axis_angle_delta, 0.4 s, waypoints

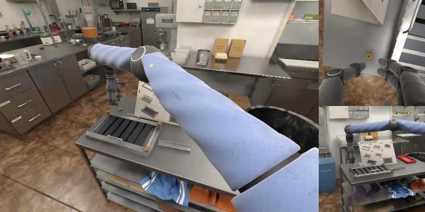R 996 156 92, 1 0 -100, -95 33 -1, 32, tips 0 -28 176, 15 26 178, -15 26 178. Head -9 35. Camera 145 -14 634, 80 -12 -58, -15 -99 0

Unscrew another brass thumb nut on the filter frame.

position: -1.3 1.2 0.0; rotation: 0.01 0.01 -1.00 43.4; gripper: 3.2; thumb: 0.0 0.0 0.1; index: 0.0 0.0 0.0; middle: 0.0 0.0 0.0
